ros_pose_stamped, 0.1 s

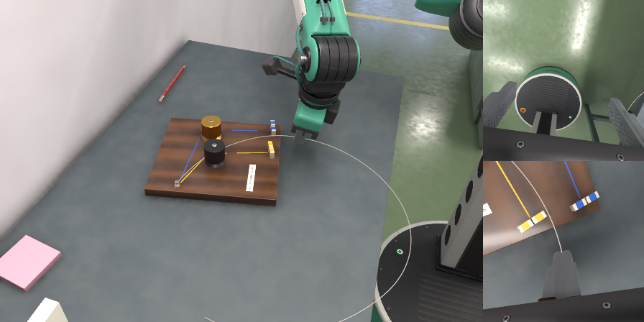R 236 -524 56, -23 -19 -95, -97 -4 24, 0. L 578 -29 287, 0 0 -100, 0 -100 0, 110. Camera 925 -415 603, -71 -24 -67, -32 95 1
right_pose: {position: {x: 0.2360, y: -0.5244, z: 0.0559}, orientation: {x: 0.720, y: -0.678, z: -0.016, w: 0.150}}
right_gripper: {position: 0.0000}
left_pose: {position: {x: 0.5781, y: -0.0290, z: 0.2866}, orientation: {x: -1.000, y: -0.001, z: 0.001, w: 0.001}}
left_gripper: {position: 0.1100}

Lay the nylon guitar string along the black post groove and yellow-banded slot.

right_pose: {position: {x: 0.2430, y: -0.5175, z: 0.0526}, orientation: {x: 0.720, y: -0.673, z: -0.008, w: 0.167}}
left_pose: {position: {x: 0.5779, y: -0.0292, z: 0.2867}, orientation: {x: -1.000, y: -0.001, z: 0.001, w: 0.000}}
